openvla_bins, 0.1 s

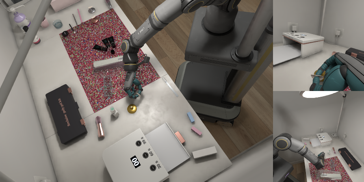R 9 24 897, 52 75 40, -65 65 -38, 0, tips 15 30 90, 16 44 92, 5 37 55. Camera 1602, -14 -44 -89

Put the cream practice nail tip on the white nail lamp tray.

134 132 120 128 113 131 0 128 128 128 129 127 128 128 128 128
